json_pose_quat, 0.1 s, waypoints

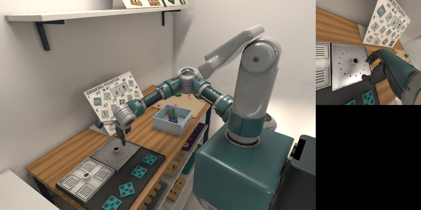R 572 15 996, 0 -1 -100, 90 -43 0, 43, tips 15 18 124, 24 76 126, 6 76 125, -10 40 66, -21 39 60. Base. Camera -43 392 1565, 61 -63 -48, -73 -68 -3
{"arm": {"position": [0.572, 0.015, 0.996], "rotation": [0.002, 0.846, 0.533, -0.003], "gripper": 0.043, "thumb": [0.015, 0.018, 0.124], "index": [0.024, 0.076, 0.126], "middle": [0.006, 0.076, 0.125], "ring": [-0.010, 0.040, 0.066], "little": [-0.021, 0.039, 0.060]}, "base": [0.000, 0.000, 0.000]}

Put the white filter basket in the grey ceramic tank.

{"arm": {"position": [0.578, 0.084, 0.982], "rotation": [0.002, 0.779, 0.627, 0.002]}}
